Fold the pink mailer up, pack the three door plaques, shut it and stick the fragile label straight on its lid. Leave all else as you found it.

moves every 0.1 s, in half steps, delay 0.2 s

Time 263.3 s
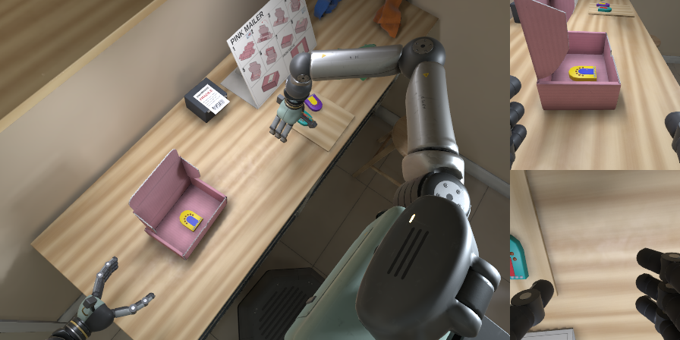C566 R544763407500600499436499423070t500455645i523543647m500543647r477543647e606658391 L427756278557534575579500439120t500570645i523432647m500432647r477432647e441682181

R577498570500506498500
R577498570500504498500
R558498553502504500500
R528500523
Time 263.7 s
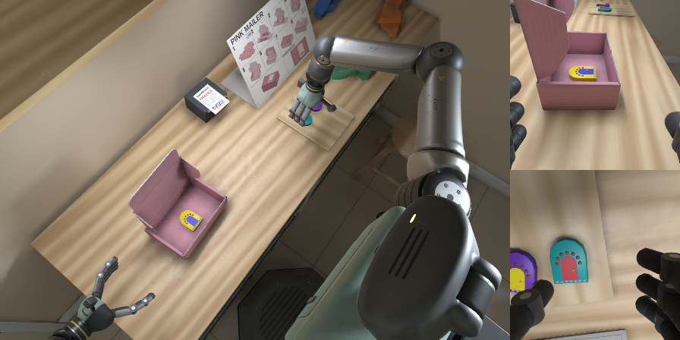C566 R561762423500600499433499426070t500455645i523543647m500543647r477543647e617659389 L427756278557534575579500439120t500570645i523432647m500432647r477432647e441682181

hold
R500498498500500498500
hold
R500498498
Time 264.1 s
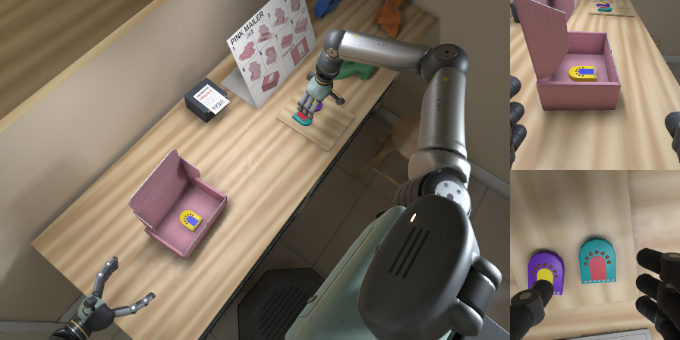C566 R566763428500600500432500427070t500455645i523543647m500543647r477543647e620660388 L427756278557534575579500439120t500570645i523432647m500432647r477432647e441682181

R493518505t500503500i500497500m500497500r500497500
R477556516t500506500
R470582519500502500500t500501500i500499500m500499500r500499500
R473590518t500503500i500498500m500498500r500498500
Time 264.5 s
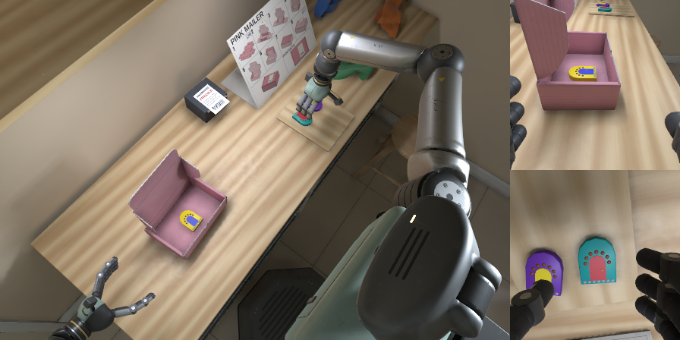C566 R565766429500600500432500427068t500456645i523542647m500541647r477542647e618660389 L427755278557534575579500439120t500570645i523432647m500432647r477432647e441682181

R482580511t500500499i500499500m500499500r500499500
R494562501t500500499
R502538498t500499500
R504514499
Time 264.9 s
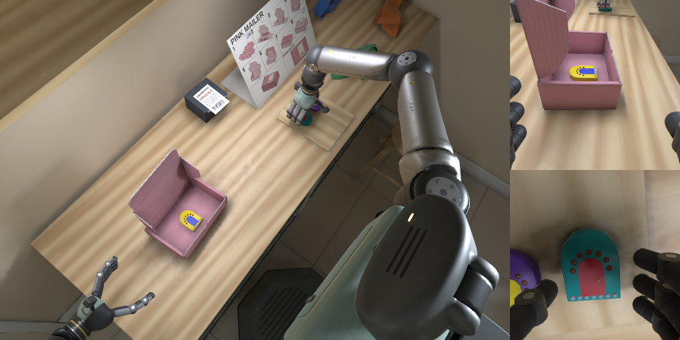C566 R559784433501600499431500427064t500459645i523540647m500540647r477540647e605669391 L427756278557534575579500439120t500570645i523432647m500432647r477432647e441682181

hold
hold
Rm500501500
R502502498t500504500i500497500m500497500r500497500
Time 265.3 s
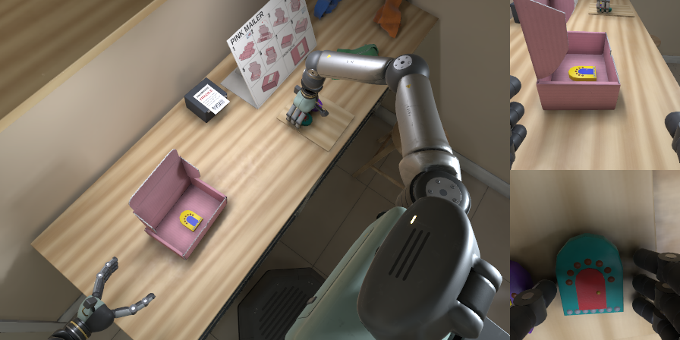C566 R560787433500600499431499427064t500458645i523540647m500540647r477540647e604671391 L427756277557534575579500439120t500570645i523432647m500432647r477432647e441682180

Rt500505500i500495500m500495500r500495500
Rt500505500i500495500m500495500r500495500
Rt500505500i500495500m500495500r500495500
Rt500505500i500495500m500495500r500495500
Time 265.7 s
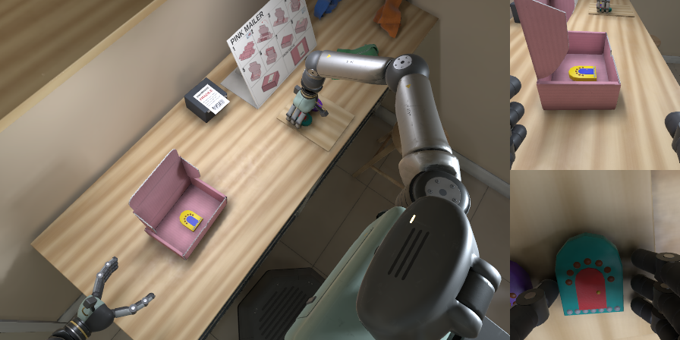C566 R559787432500600499431499427059t500461645i523538647m500537647r477537647e604671391 L427756278557534575579500439120t500570645i523432647m500432647r477432647e441682181

Rt500505500i500495500m500495500r500495500
Rt500501500i500495500m500495500r500495500
Ri500495500m500499500r500500499
Ri500495500
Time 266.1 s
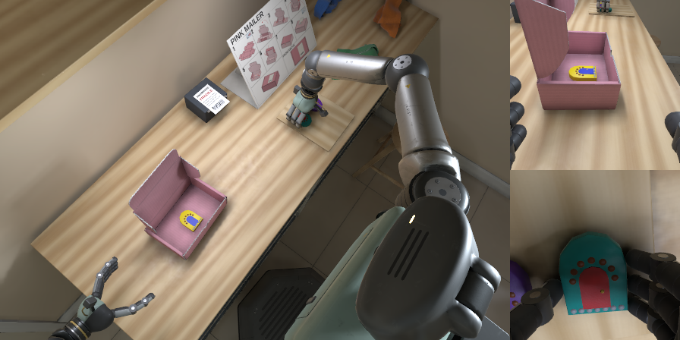C566 R559787432500600499431499427052t500464645i523533647m500534647r477534647e604672391 L427756277557534575579500439120t500570645i523432647m500432647r477432647e441682181

Rt500505499i500499500m500498500r500498500
Rt500512498i500495499m500494499r500493500
Rt500519495i500491498m500490498r500490499
R504498499t500520495i500489498m500488498r500489498
R504488499t500520495i500489498m500488498r500488498
R502470498
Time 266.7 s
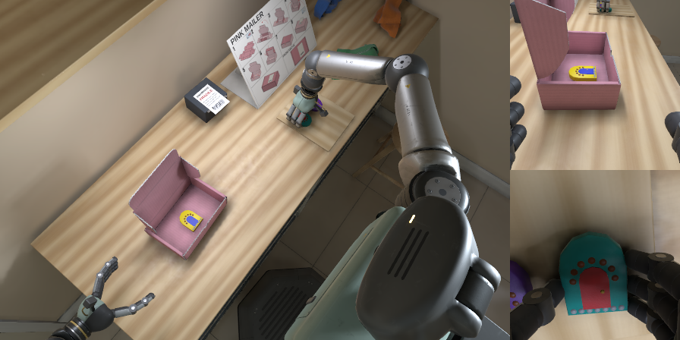C566 R559787432500600499431499427049t500466645i523532646m500533646r477534647e603672391 L427756278557534575579500439120t500570645i523432647m500432647r477432647e441682181

R500450498
R502438498
R502434498
R502450498
